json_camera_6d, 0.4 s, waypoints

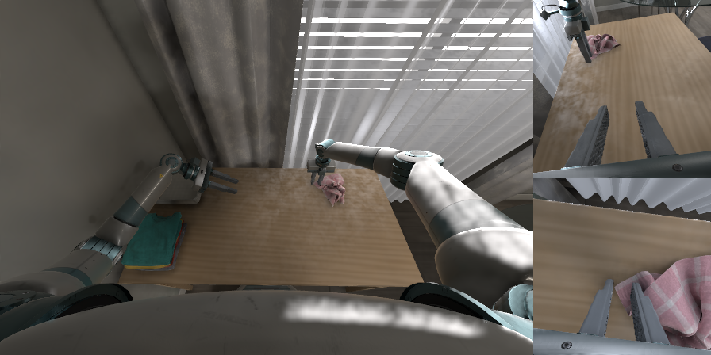R 271 26 984, 4 58 81, 100 1 -6, 26. L -140 38 774, 82 33 47, 0 82 -58, 40. Base. Head 0 54. Camera 1591, 0 -58 -82
{"right": {"position": [0.271, 0.026, 0.984], "rotation": [0.041, -0.815, 0.579, 0.998, 0.009, -0.059], "gripper": 0.026}, "left": {"position": [-0.140, 0.038, 0.774], "rotation": [0.574, -0.473, -0.668, -0.001, 0.816, -0.578], "gripper": 0.040}, "base": [0.000, 0.000, 0.000], "head": [-0.002, 0.951]}

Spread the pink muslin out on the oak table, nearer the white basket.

{"right": {"position": [0.275, 0.028, 0.985], "rotation": [0.041, -0.814, 0.579, 0.998, 0.008, -0.060], "gripper": 0.015}, "left": {"position": [-0.140, 0.038, 0.774], "rotation": [0.574, -0.473, -0.668, -0.001, 0.816, -0.578], "gripper": 0.040}, "base": [0.000, 0.000, 0.000], "head": [-0.003, 0.951]}
